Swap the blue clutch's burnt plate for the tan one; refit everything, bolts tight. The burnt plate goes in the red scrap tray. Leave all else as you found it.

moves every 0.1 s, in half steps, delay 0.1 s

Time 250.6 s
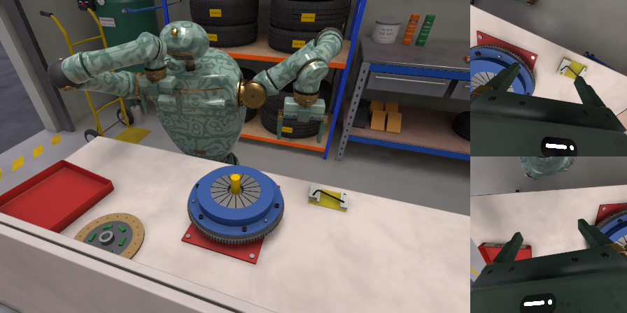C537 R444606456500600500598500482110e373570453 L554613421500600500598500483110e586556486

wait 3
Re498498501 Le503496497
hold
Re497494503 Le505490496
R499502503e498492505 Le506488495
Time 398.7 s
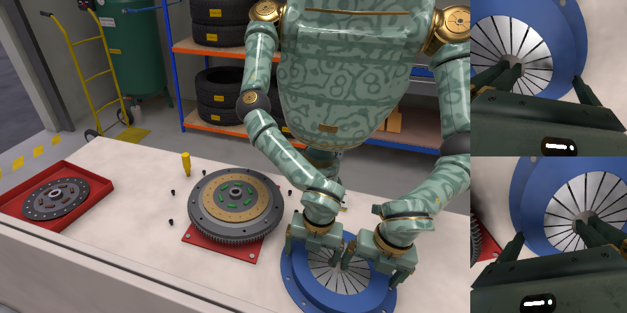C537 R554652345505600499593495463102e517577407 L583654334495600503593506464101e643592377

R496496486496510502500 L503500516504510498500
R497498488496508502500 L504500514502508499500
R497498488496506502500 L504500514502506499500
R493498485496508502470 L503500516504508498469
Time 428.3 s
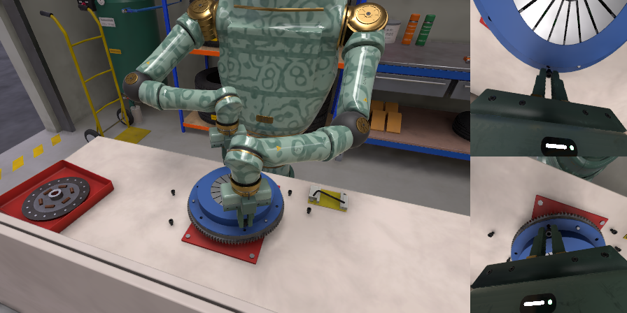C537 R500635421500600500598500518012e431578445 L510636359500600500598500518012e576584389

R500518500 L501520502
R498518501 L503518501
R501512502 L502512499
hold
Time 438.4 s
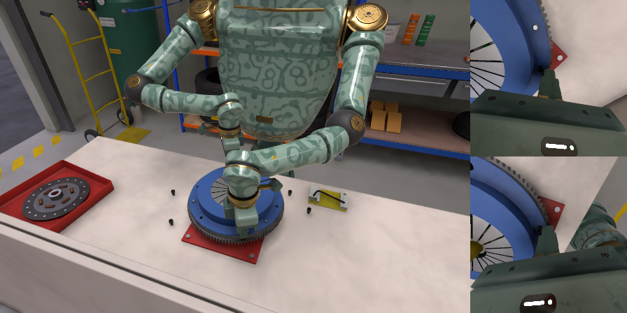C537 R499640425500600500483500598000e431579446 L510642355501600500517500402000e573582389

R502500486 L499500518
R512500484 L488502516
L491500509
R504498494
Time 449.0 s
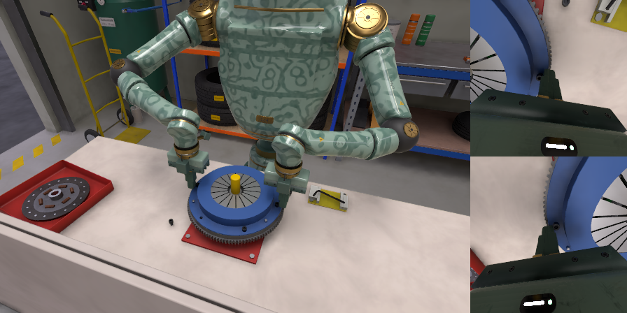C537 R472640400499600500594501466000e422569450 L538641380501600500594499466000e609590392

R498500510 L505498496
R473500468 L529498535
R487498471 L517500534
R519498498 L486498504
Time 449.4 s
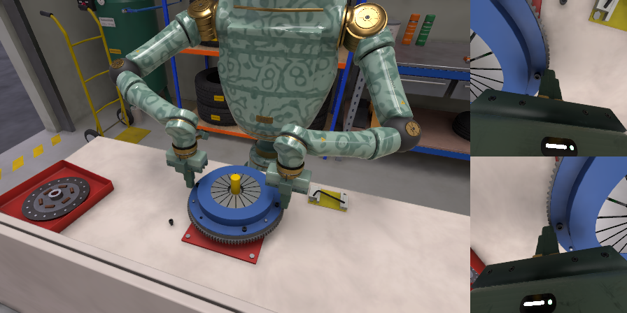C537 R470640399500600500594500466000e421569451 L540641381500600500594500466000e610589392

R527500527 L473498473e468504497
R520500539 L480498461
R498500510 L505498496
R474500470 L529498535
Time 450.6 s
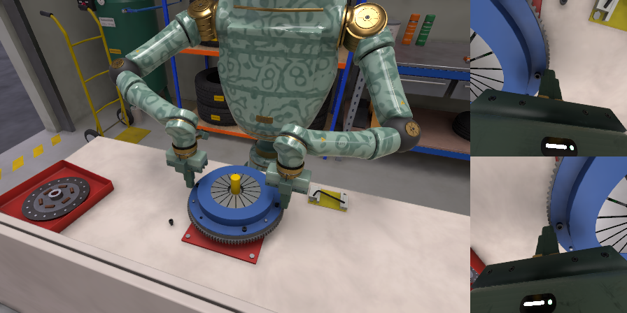C537 R470640399500600500594500466000e421569451 L540641381500600500594500466000e610589392

R528500529 L473500473
R521500541 L480498461
R498500510 L505498496
R473500468 L530498537e536508517
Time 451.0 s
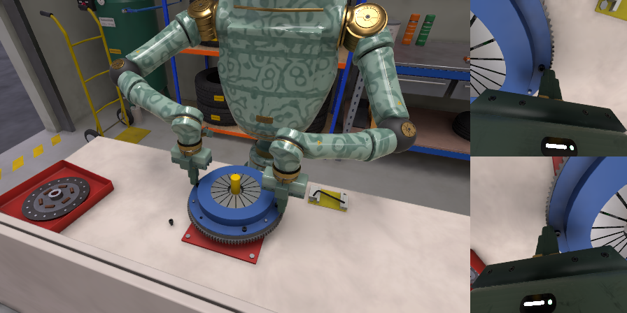C537 R474640404499600500594501466000e421569451 L536641376501600500594500466000e607589391

R483498468 L517500534
R516498497 L486500502
R527500527 L473500473
R521500541 L479498459
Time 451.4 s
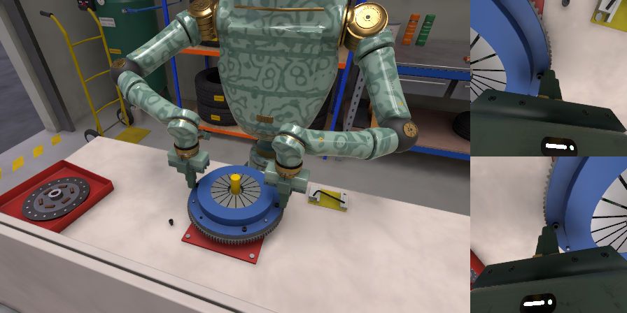C537 R472640400499600500594501466000e422569450 L538641379501600500594499466000e609590393

R499498513 L497496473
R472496475 L519494494
R470496472 L523496503
R486498489
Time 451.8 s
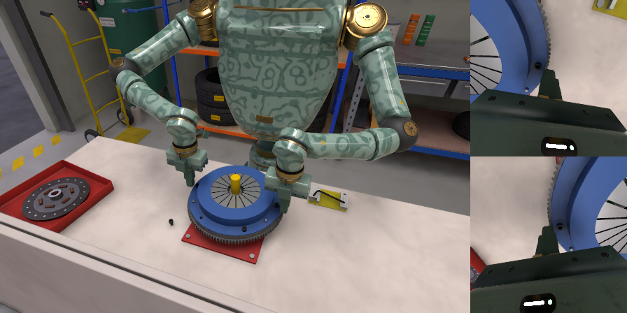C537 R470640400500600500594500466000e421568451 L539641375500600500594500466000e608589391

hold
hold
R501502497 L508502523
R504502494 L512504543
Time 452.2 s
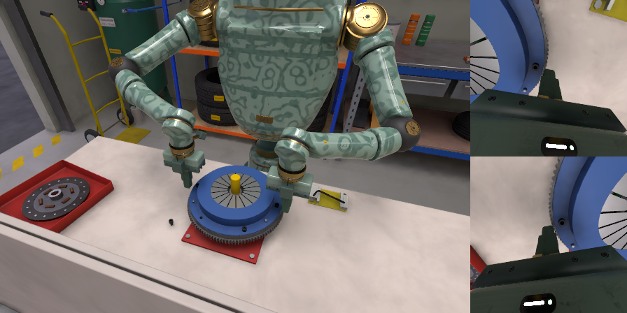C537 R469640400500600500594500466000e420568452 L539641376500600500594500466000e610589391

R517502499 L496502530
R528500509 L476500504
R531500530 L469500474
R520500539 L478500461
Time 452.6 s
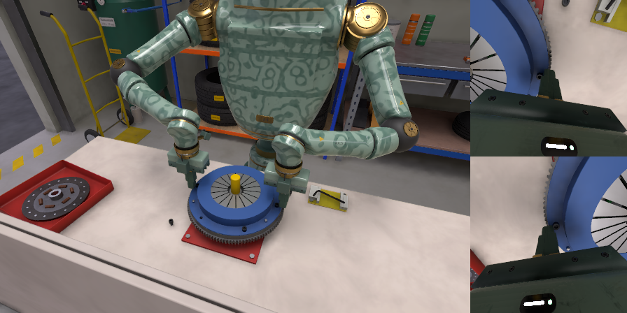C537 R472640400499600500594501466000e422569450 L538641379501600500594499466000e609590392

R497500508 L505498496
R473498468 L530498537e537508514
R486498469 L518500536
R518498496 L485500505
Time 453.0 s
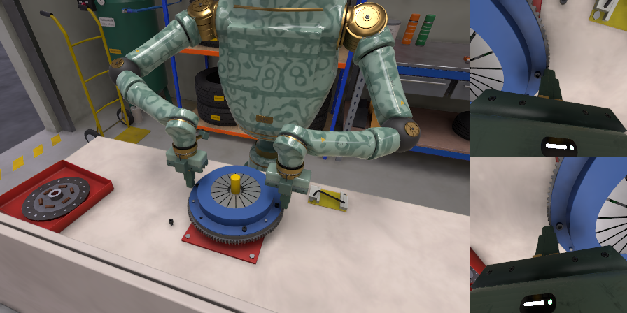C537 R470640400500600500594500466000e421568451 L540641381500600500594500466000e610590392

R527500527 L470500472
R520500539 L478498461
R498500510 L505498498
R473500468 L530498537
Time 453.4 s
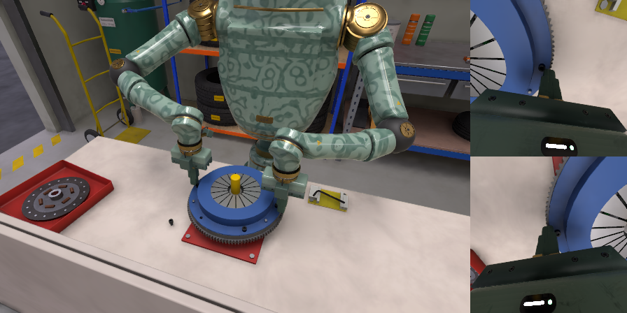C537 R474640404499600500594501466000e421569451 L536641376501600500594499466000e607589391

R484498470 L517500534
R518498496 L486500504
R527500527 L473500473
R520500539 L479500463
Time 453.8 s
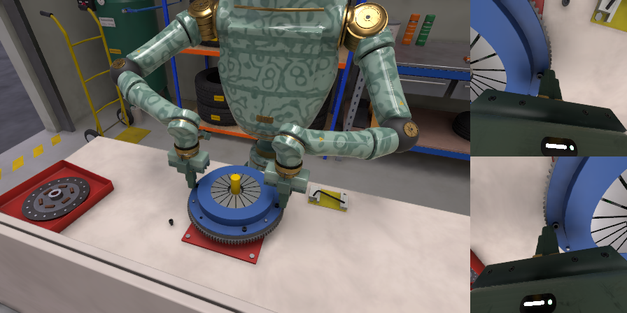C537 R472640400499600500594501466000e422569450 L538641379501600500594499466000e609590392

R498500510 L505498496
R474500470 L528498533e537508514
R484498470 L517500532
R518498496 L485500505
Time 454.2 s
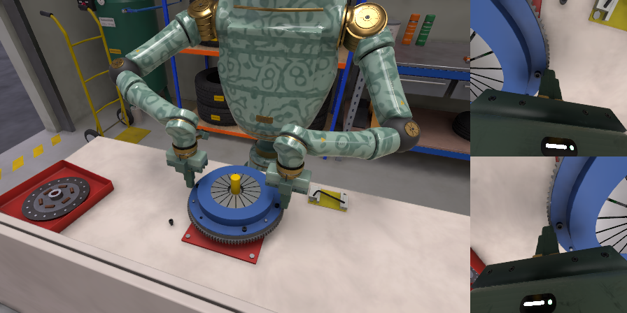C537 R470640400500600500594500466000e421568451 L540641380500600500594500466000e610590392

R527500527 L473500473
R521500541 L478498461
R499500512 L503498492
R474500472 L527498532
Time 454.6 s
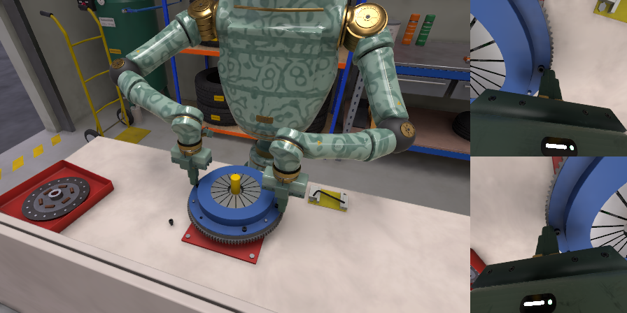C537 R474640404499600499594501466000e421569451 L536641376501600501594499466000e607589391

R483500468 L517500532
R516500497 L484500503
R527500527 L471500474
R521500541 L478498461
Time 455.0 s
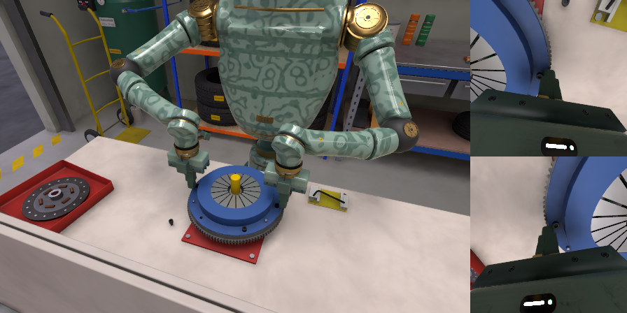C537 R472640400499600499594501466000e422569450 L538642380501600500594499466000e609590392

R499500512 L503496492
R474500472 L526498530e536508517
R483500468 L517500532
R518500496 L485500505
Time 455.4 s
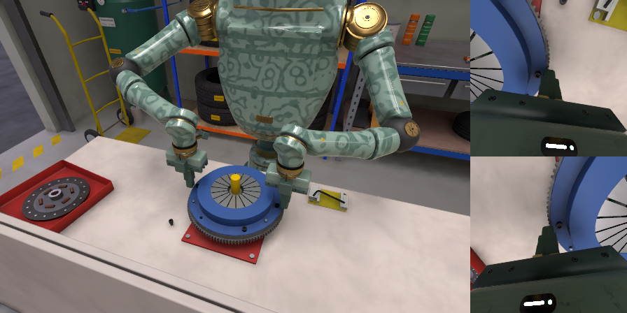C537 R470640400500600500594500466000e421568451 L540641380500600500594500466000e610590392

R528500529 L473500473
R523500547 L477498458
R510500542 L493496464
R482500519501502497526 L518496486497502503526
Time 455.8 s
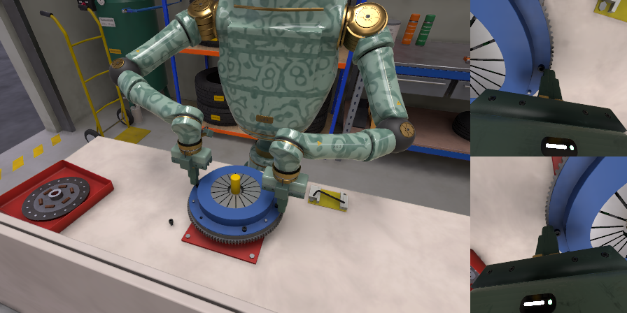C537 R474640405499600500594501466000e421569451 L536641375501600501594499466000e607590392

R448502491502514499500 L554502518499512503500
R431506467502528499500 L572506544501526502500
R437510438500538500500 L561512573500538500500
R455516415498544501500 L537520597499544498500
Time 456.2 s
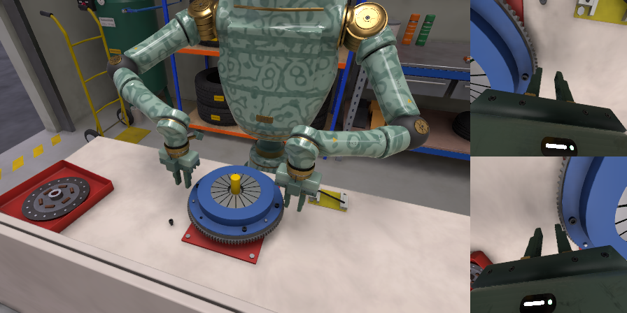C537 R463641401500600501588500453026e418567455 L547642380499600500589500454026e616589394

R470524404498546501500 L516526609501546497500e520528535
R480526406498542501500 L505526605502542499500e505532535
R488522424498532501500 L498522584502532499500
R492514447498522501500 L498516560502522499500
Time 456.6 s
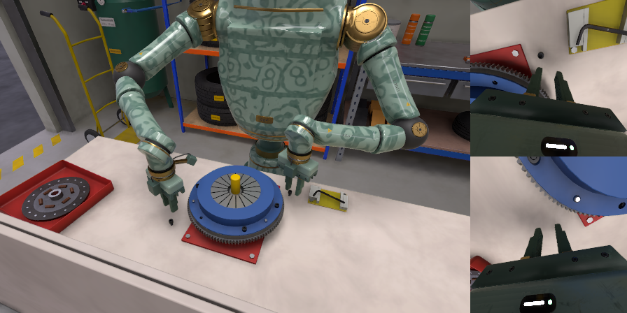C537 R458646381500600501570500428026e426570445 L549647402500600500570500429026e622594401

R495508474 L498510534502512499500
R500502491498504501500
hold
hold
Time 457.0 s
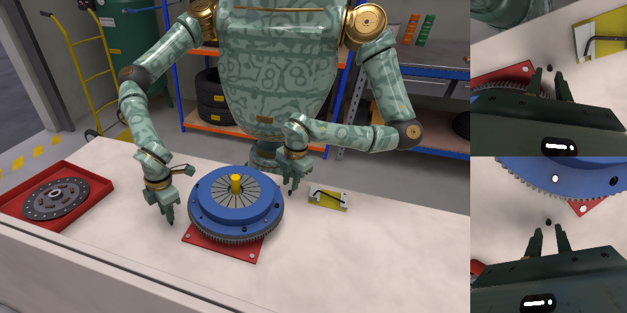C537 R457648376500600500564500423026e430571441 L549649408500600500564500423026e621596403

R501500502
hold
R501502502 L500502500
R503512501 L504512500
R503524503 L506524499
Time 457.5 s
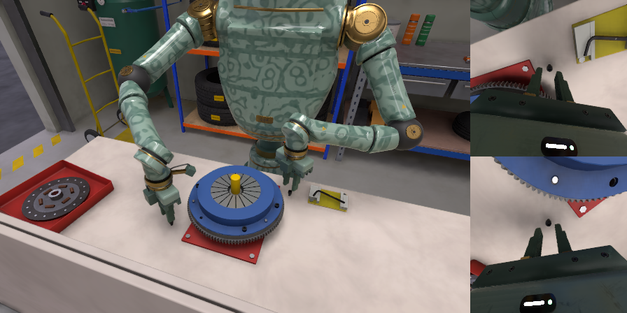C537 R457648376500600500564500423026e430571441 L549649408500600500564500424026e621596403

R503534503 L504534500
R501534502 L501534502
R501522502 L501522502
R501506502500498500474 L501508502500500500474
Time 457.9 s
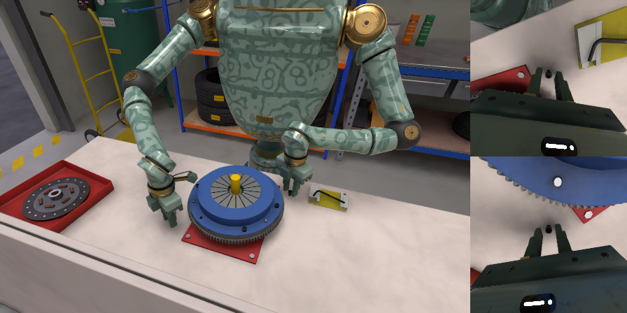C537 R458655377500600500564500423026e433574441 L550656408500600500565500424026e622598406

hold
L500498500
hold
R500494500 L500494500
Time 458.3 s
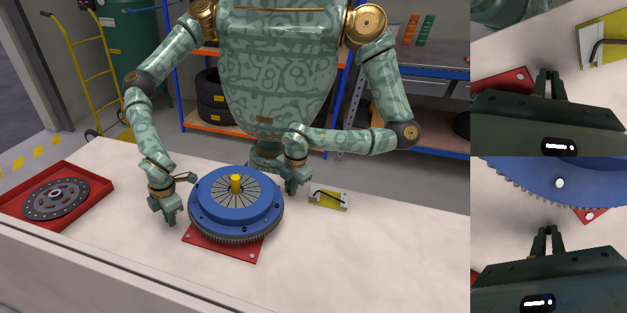C537 R458655377500600500565500424012e433575441 L550656408500600500565500424011e622598406

R500472500 L500474500
R504446494 L497450503
R521424473500502500500 L482426519
R544416452 L461414531
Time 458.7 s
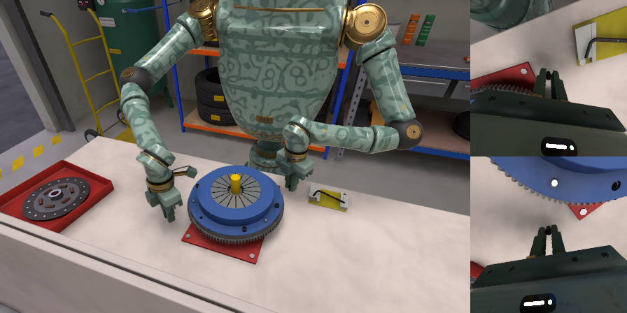C537 R458648376500600500564500424012e431572441 L549649408500600500565500424011e622597405

R574428456 L434426523
R595448473 L414448508e395490461
R589468489 L419466499500500500500
R566480497 L438480495
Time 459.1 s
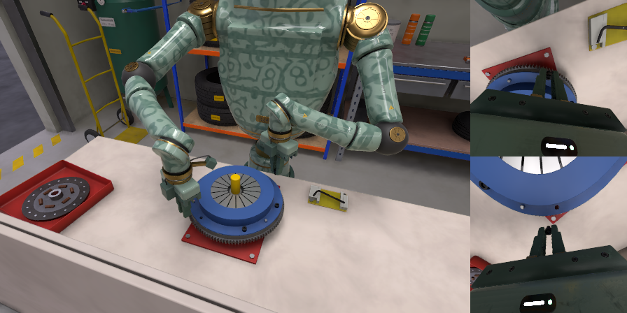C537 R475634368500600500564500423012e438566431 L534635412500600500565500424011e606594396

R538490501 L468490497
L488496499
hold
hold
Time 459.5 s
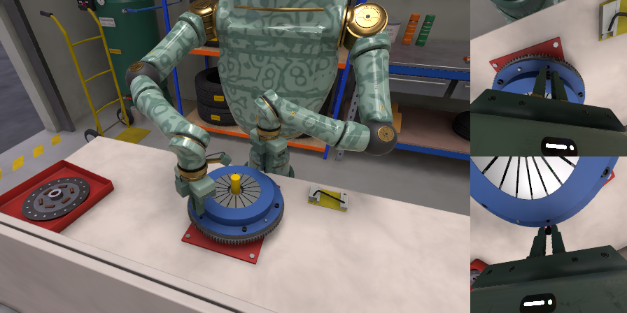C537 R481632368500600500564500423012e442565428 L528633411500600500565500424011e597593393

R504514505 L501512502
R507526506 L500524504
R506526504 L500526504
R501520502 L499522503
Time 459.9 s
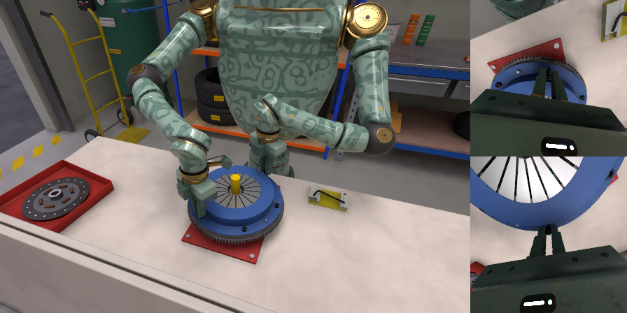C537 R482636369500600500564500423012e442567429 L528637411500600500565500424011e598594395

R499520503 L500518500
R501518502 L500518500
R500510500
L499502503
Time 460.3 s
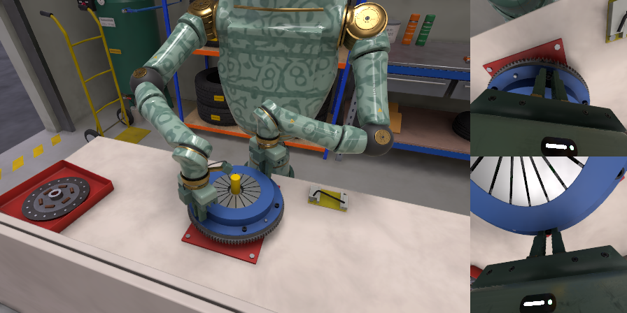C537 R482640369500600500564500423012e443569429 L528641411500600500565500424012e599597398

L499502503500502500500
Le501506508
hold
hold
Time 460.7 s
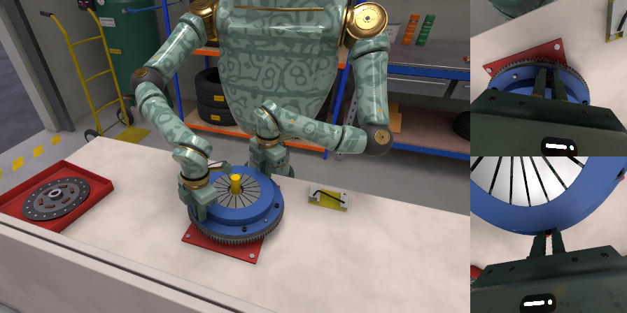C537 R482640369500600500564500423012e444569429 L528641411500600500564500423011e599597398

R501504502500500500512 L499500503
R498504501500496500500 L501500502500500500512
R490500491498482501500
R479494483498462501500 L502498504500502500500
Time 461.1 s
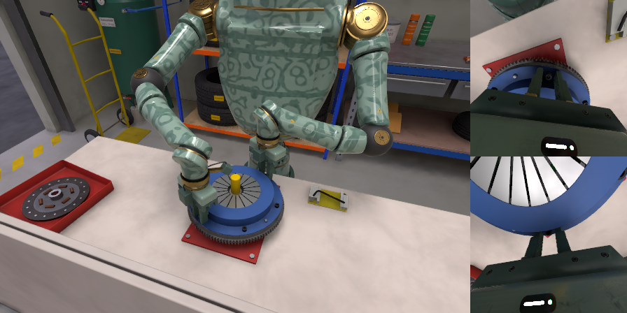C537 R482640369500600500566500425024e444569429 L528641411500600500564500423023e599597399

R476496480500430500500 L511498510500518500500
R476498480502402499476 L522498519500538500500
R486500482501388502500 L525500522502570499500
R497498484501384502500 L522498521502598499476e518504505
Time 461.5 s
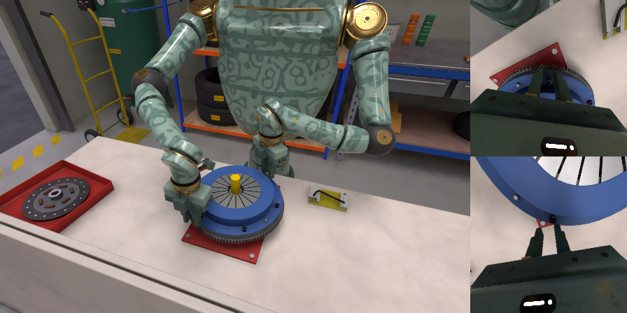C537 R477640365500600500596500472007e445569429 L531641414500600500548500412023e601597399

R503498488501386502500 L513500520502612499500e510506507
R508498492500392500500 L506500517502614499500e499504503
R511500500500416500500 L496500515502614499500e491502500
R511500506500446500500 L491500509502608499500e487500499
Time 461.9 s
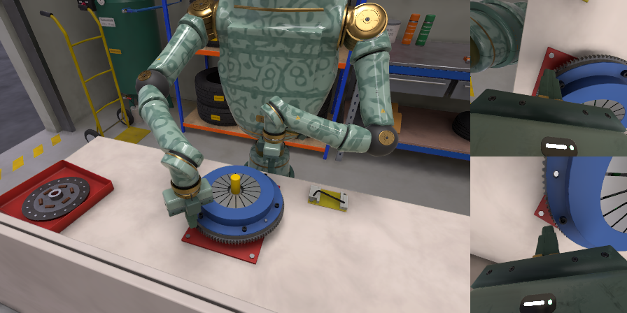C537 R478640362500600500587500550000e447570427 L533641418500600500469500405000e603598400

R507498506500472500500 L489500500499584498500e488498499
L491498495500554500500e491498500
L494498496500526500500
L497500499500508500500
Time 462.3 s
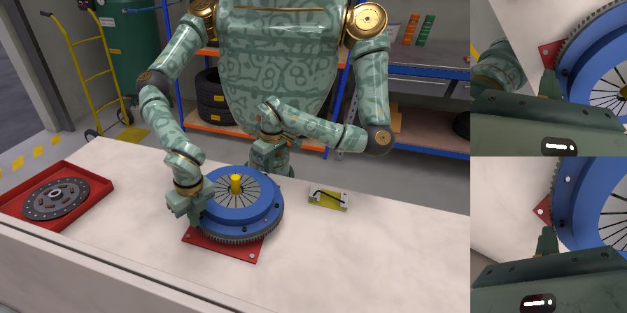C537 R479640363500600500576500565000e448571428 L531640418500600500424500435000e601598399

hold
hold
hold
R504500498 L499500503
R508502499500498500500 L496500502500498500500
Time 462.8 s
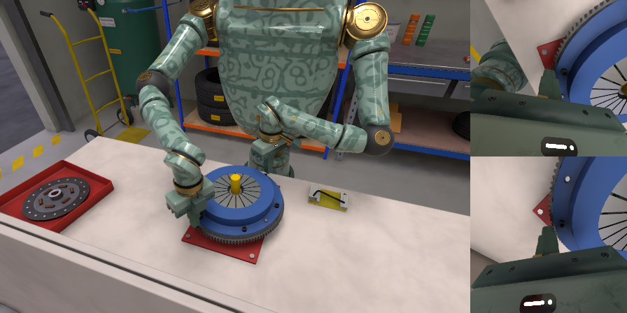C537 R479640363500600500576500564000e448571428 L531641418500600500424500436000e601598399

R512500512 L492500488
R509500529 L493498470
R489500540 L511498460
R478500538 L527500466
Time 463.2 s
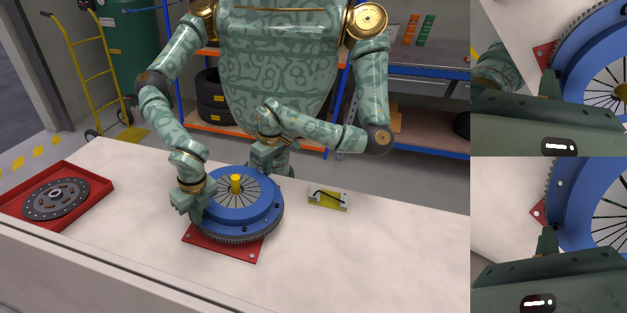C537 R480640366500600499576500565000e446571429 L530641415500600501424501435000e600597399

R496500500 L510500502
R516500458 L486500543
R522498471 L480500529
R512498512 L490498487e492502501
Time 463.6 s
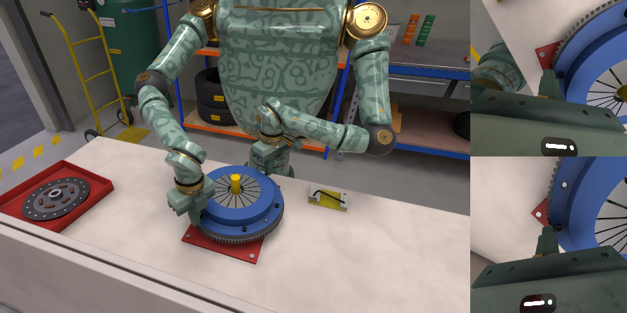C537 R480640364500600500576500565000e446571429 L531641417500600500424500435000e601597399

R490498537 L510498465
R478500538 L525498467
R495498498 L510498502
R515498456 L487498541
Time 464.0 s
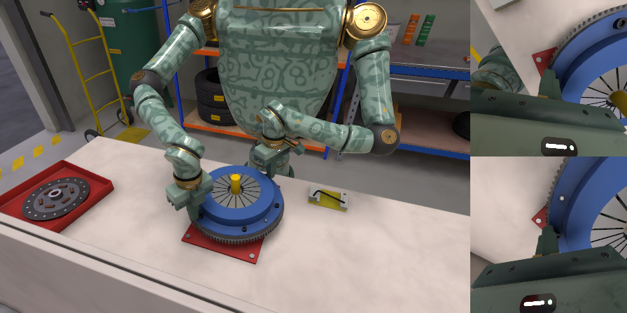C537 R477640369500600500576500565000e442572432 L533641411500600500424500435000e603597398

R521498469 L482500528
R514500511 L490500487
R491500539 L509498465
R478498538 L525498467e532496499
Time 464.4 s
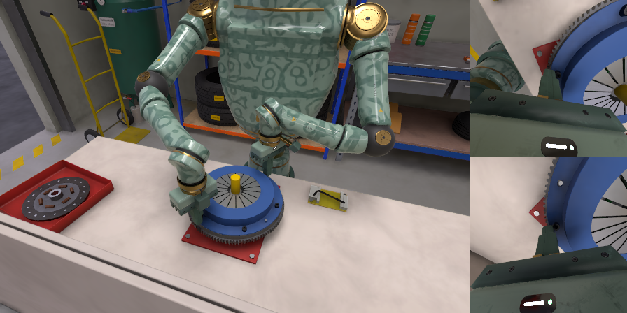C537 R480640366500600500576500565000e446571429 L530641414500600501424501435000e600597398

R495498498 L509500500
R518498457 L487500541
R522498471 L482500528
R511500510 L490498487
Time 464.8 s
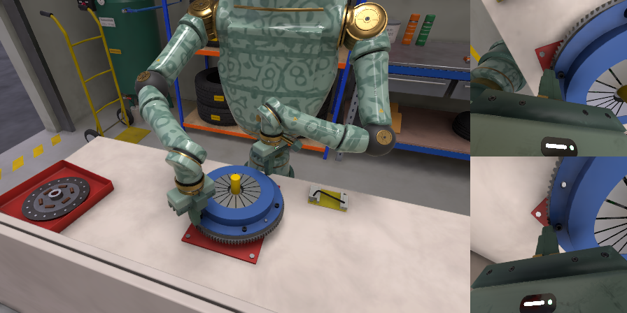C537 R480640364501600500576499565000e446571429 L531641417500600500424500435000e601598399

R488500538 L509498465
R478500538 L525498467
R495498498 L510498502
R517498455 L487498541e479512512
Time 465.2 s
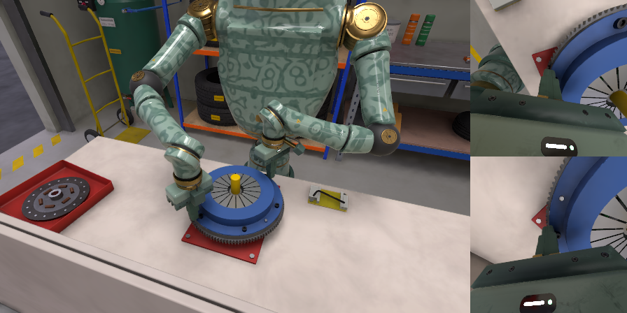C537 R477640369500600500576500565000e442572432 L533641411500600500424500435000e603597398

R522498471 L482500528
R512500512 L490500487
R488500538e463496521 L509498465
R478500538e460496524 L525498467
